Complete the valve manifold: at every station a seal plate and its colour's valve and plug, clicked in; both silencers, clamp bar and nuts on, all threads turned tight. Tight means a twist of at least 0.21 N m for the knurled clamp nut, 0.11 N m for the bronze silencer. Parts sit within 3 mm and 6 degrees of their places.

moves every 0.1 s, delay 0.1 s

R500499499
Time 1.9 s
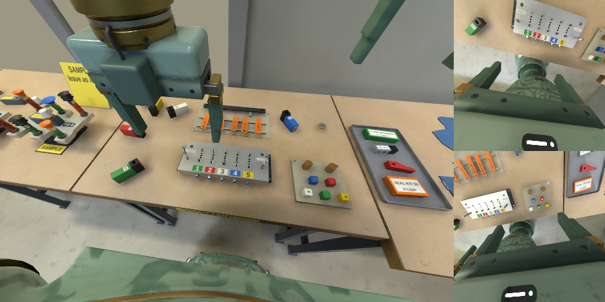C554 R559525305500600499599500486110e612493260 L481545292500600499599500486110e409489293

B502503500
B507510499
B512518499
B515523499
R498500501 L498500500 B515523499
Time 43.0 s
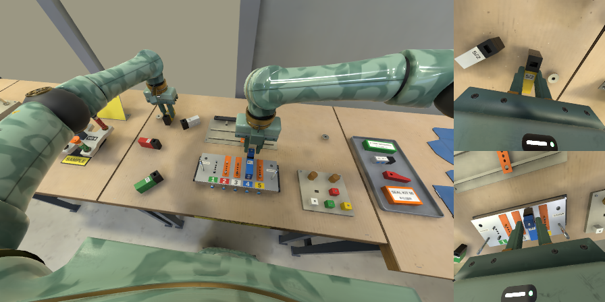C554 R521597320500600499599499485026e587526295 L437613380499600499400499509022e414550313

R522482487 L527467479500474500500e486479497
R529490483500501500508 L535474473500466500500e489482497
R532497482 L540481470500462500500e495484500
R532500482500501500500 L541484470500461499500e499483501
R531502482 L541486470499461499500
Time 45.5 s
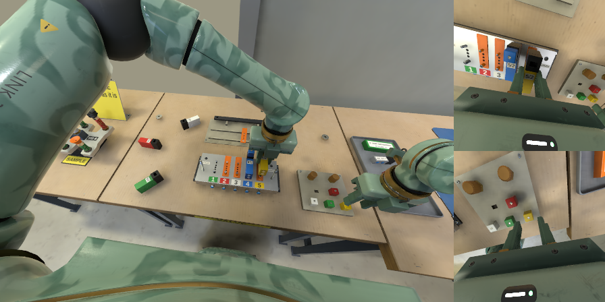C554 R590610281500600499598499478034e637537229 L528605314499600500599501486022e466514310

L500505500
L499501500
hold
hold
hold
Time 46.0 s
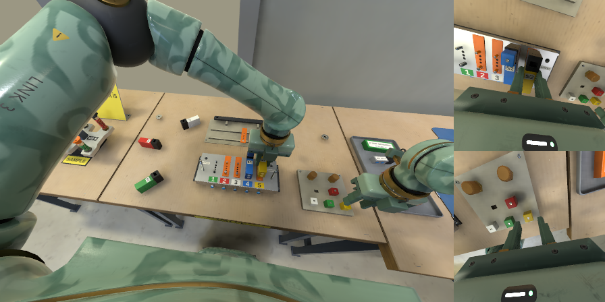C554 R590610281500600499598499478034e637537229 L528606314499600500599501486022e466515311

R499506501500496500500 L499501499
R498513501500492501500 L499504499
R499518501500493501500 L499508499
R500518500500497500500 L500510499
R499514499 L500509499
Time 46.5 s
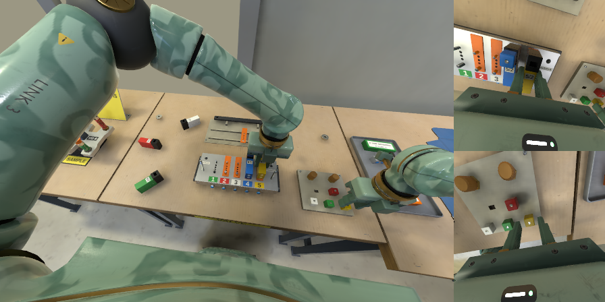C554 R590617282500600499599500486034e637539232 L528609314499600500599501486022e466517311

R499508500 L500506500
R500503500 L499503500
hold
hold
R500499500500500500466
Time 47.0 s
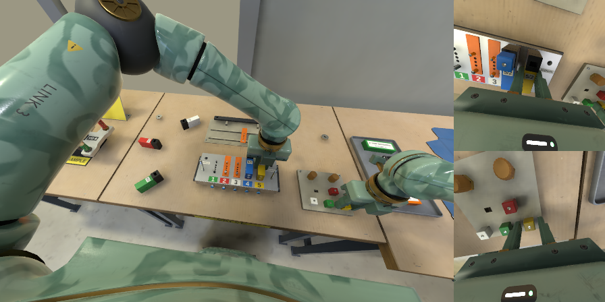C554 R589619282500600499599500486034e636539233 L528611314499600500599501486022e467518311

hold
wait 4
L500500500
L500499500500500500510
L500499500500500500507
hold
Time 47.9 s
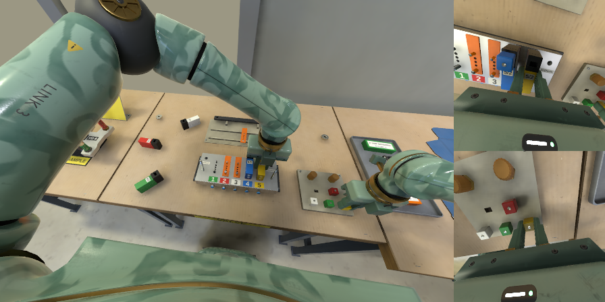C554 R590619282500600499599500486019e636539233 L528611314499600500599501486031e467518311

hold
L500498499
L499490499
L499479500
L500466500
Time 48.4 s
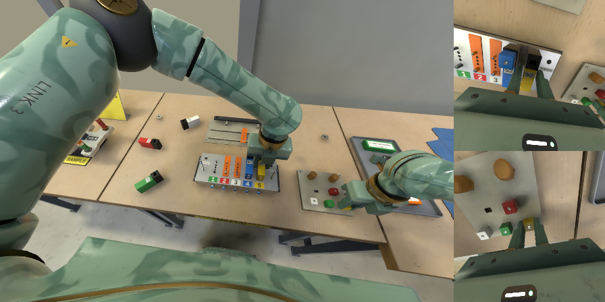C554 R590619282500600499599500486019e636539233 L528605314500600500599500486029e466515311

L499460502
L496465515
L493478530499500500505
R499500500 L491492540499501500500e493507505
L490503544
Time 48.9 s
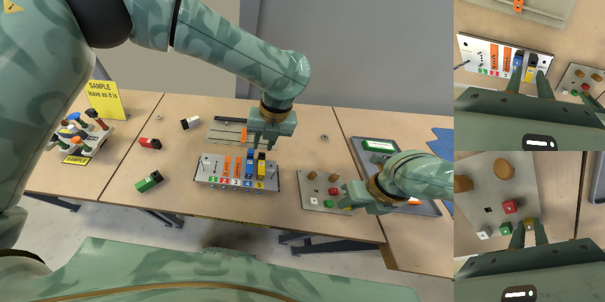C554 R589619282500600499599500486019e637539233 L526592325500600500599500485034e460510311

L490510544
L490514543501501500500
L490517542
L490520541
L492523538501501500500
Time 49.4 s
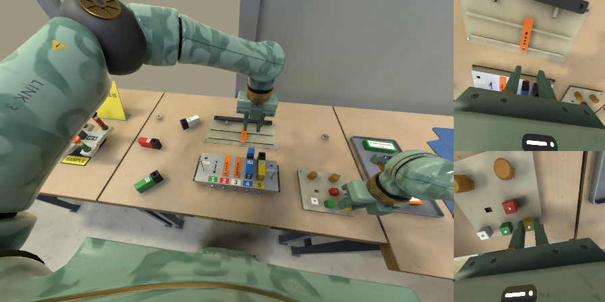C554 R589619282500600499599500486019e637539232 L520600347499600499599500484034e460523314

L493525532
L496523520e508530500
L498519509e504520499
L499512502
L500506500
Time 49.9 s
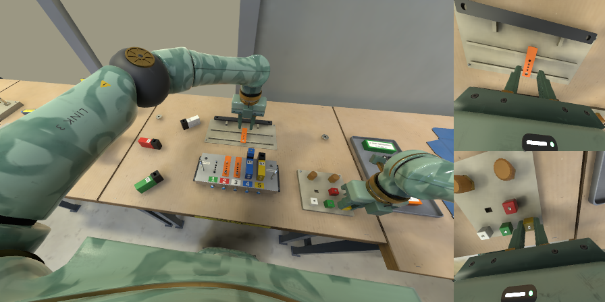C554 R589619282500600499599500486019e637539233 L518611357499600500598501483034e464536314

hold
hold
hold
L500507499
L500514500
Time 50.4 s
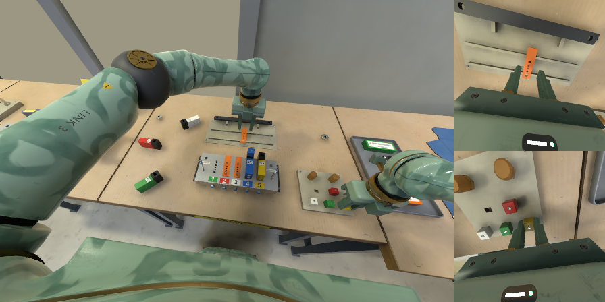C554 R589619282500600499599500486019e636539233 L518613357499600500599501483034e464537314

L500520500
L500520500
L500515499
L500508500
L500503500
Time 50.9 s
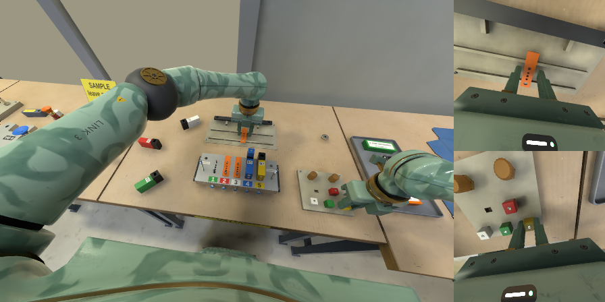C554 R589619282500600499599500486019e636539233 L518621357499600500599501483034e466543313

hold
hold
L499499500500500500467
hold
L500500499
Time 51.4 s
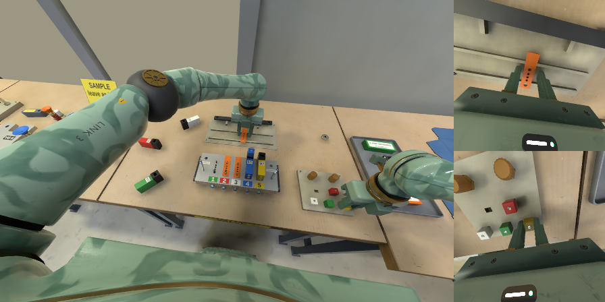C554 R589619282500600499599500486019e636539233 L518621357499600500599501483021e466543313

hold
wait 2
R500489500 L497491496
R497478501 L493483491
R486470507 L488480484
R475468514 L485483479
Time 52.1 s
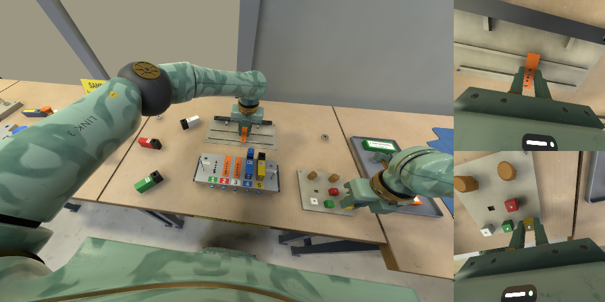C554 R588613282500600499599500486019e636538233 L516617355499600501599501483021e459537316

R466468521 L483485477499499500500e473473504
R460471524 L482486476
R457474525e479479554 L482486475
R455476526 L482487475
R455478527 L482488475
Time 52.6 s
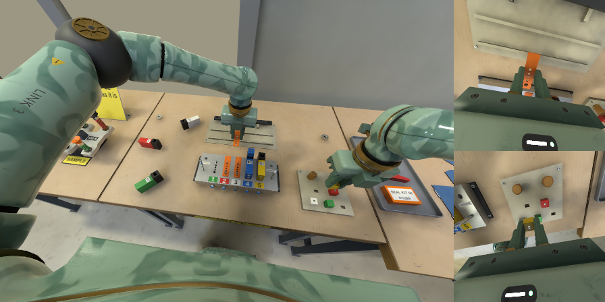C554 R569598295501600499599499486019e628528260 L508609342500600500599500484021e445524317

R455481527 L482490475499499500500
R454484528 L482490475
R453487528500501501500 L481491475
R453491528 L481494474
R454498528 L481497474500499501500
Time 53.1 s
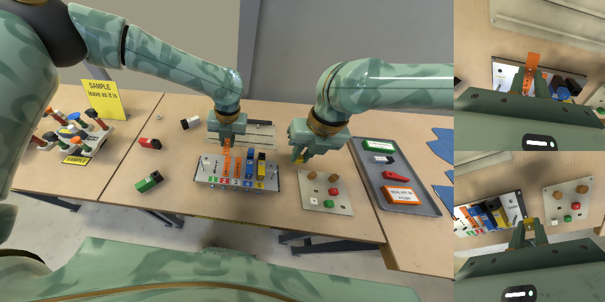C554 R545590310501600498599499485019e607520283 L498604329500600500599500485021e434516316

R461510524 L483502475
R471520518 L485508477
R484523510 L490514485499500500500
R495520503 L496515493
R501513500 L499511498
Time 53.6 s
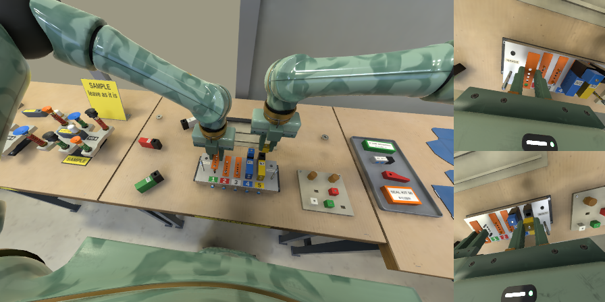C554 R529597319500600498599499485019e594526292 L491608319500600500599500485021e430516315

R502506500 L500506500
hold
hold
hold
R500502500 L500501499
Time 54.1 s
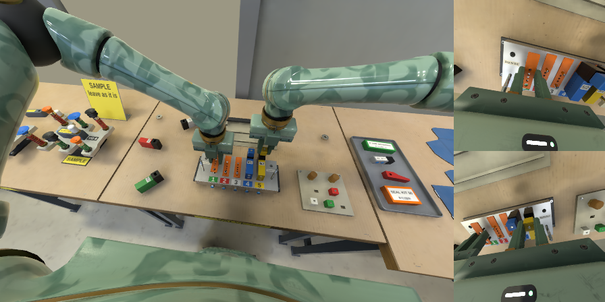C554 R529599319500600499599500485019e594527292 L491611319499600500599500485021e430517315

R500504500 L500504500
R500506499 L500508500
R500507499 L500510500
R500507500 L500510499
R500508500 L500507500
